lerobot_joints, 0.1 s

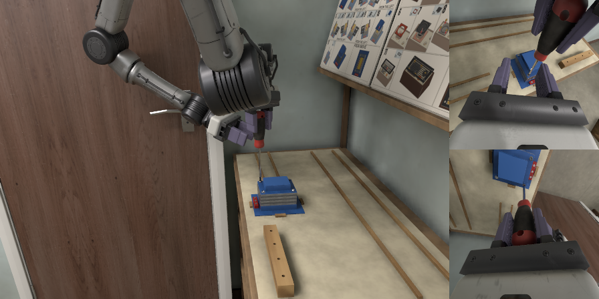R joints 17 -8 -71 82 14 -95 143, 266 158 230, 0 0 -100, -95 -32 0, 33. L joints -35 25 -14 97 -43 19 49, 242 215 186, 75 -55 -36, -59 -81 0, 45. Torso joints 692. Base. Camera 70 -701 489, 11 93 -34, 99 -14 -5
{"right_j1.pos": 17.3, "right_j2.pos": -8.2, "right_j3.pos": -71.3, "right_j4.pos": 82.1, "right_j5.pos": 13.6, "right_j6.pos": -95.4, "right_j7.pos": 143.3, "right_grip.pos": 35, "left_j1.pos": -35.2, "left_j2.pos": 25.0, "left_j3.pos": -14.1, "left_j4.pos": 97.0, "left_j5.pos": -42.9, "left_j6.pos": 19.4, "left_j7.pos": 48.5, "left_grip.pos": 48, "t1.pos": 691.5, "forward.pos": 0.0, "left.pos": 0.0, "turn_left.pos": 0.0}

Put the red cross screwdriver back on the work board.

{"right_j1.pos": 17.7, "right_j2.pos": -8.1, "right_j3.pos": -71.8, "right_j4.pos": 82.1, "right_j5.pos": 14.1, "right_j6.pos": -95.2, "right_j7.pos": 141.7, "right_grip.pos": 0, "left_j1.pos": -35.7, "left_j2.pos": 25.1, "left_j3.pos": -13.7, "left_j4.pos": 97.3, "left_j5.pos": -42.8, "left_j6.pos": 19.6, "left_j7.pos": 48.4, "left_grip.pos": 53, "t1.pos": 691.4, "forward.pos": 0.0, "left.pos": 0.1, "turn_left.pos": 0.0}
